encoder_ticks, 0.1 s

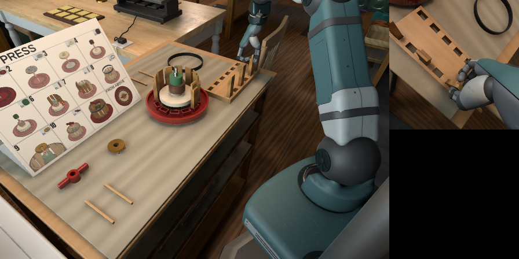R joints 24 38 72 71 -48, 557 -234 98, -55 -25 -80, 72 34 -60, 5, tips 19 58 115, 23 77 95, 4 79 100. Torso joints 486. Base. Camera -62 453 572, 61 -40 -68, -54 -84 0
2316,2476,2866,2852,1496,5,19,58,115,23,77,95,4,79,100,486,0,0,2048

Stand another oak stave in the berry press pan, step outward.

2312,2444,2860,2891,1495,0,20,65,110,23,77,95,4,78,101,486,0,0,2048
